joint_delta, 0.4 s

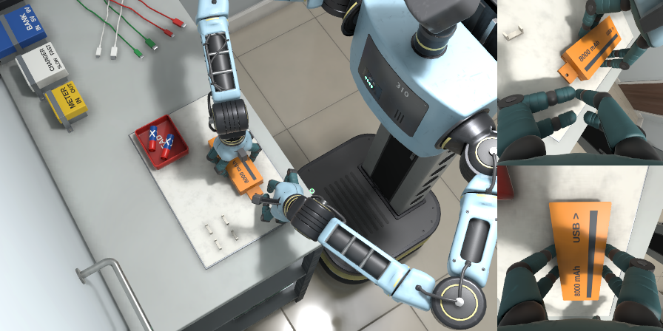R joints 100 39 -112 111 92 -72 -110, 424 -125 31, -1 1 -100, -100 0 1, 56, tips 19 -36 130, 19 37 131, -19 37 131, -19 -36 131. L joints 76 47 -92 117 -87 46 -65, 395 -4 55, -1 -65 -76, -62 -59 52, 0, tips 1 -1 132, 19 -13 106, -19 -12 106, -19 12 105. Torso joints 645. Base. Camera 683 388 1340, -20 -34 -92, -85 52 -1

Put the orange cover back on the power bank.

R483495492489486514499485t500539486i499441464m499441464r499558465 L500498501495503501496500t500499500i500500500m500500500r500500500
